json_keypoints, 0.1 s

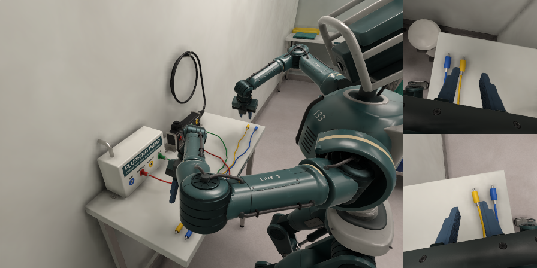R 435 -316 940, 5 -49 -87, -100 -8 -1, 34. L 434 303 944, 2 48 -88, 100 -6 -1, 34. Base. Camera 136 697 1508, 40 -74 -55, -88 -47 -1
{"right": {"points": [429.6, -257.1, 1044.6, 462.0, -314.1, 940.5, 408.2, -318.3, 940.0]}, "left": {"points": [431.4, 244.9, 1048.9, 460.6, 301.2, 943.5, 406.8, 304.5, 944.2]}, "base": [0.0, 0.0, 0.000]}

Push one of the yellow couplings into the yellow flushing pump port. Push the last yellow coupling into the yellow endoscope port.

{"right": {"points": [425.9, -270.7, 1042.5, 452.9, -330.1, 938.3, 398.9, -330.1, 938.3]}, "left": {"points": [426.0, 249.0, 1046.9, 450.7, 307.4, 941.5, 396.7, 306.5, 942.2]}, "base": [-0.1, 0.0, 0.000]}
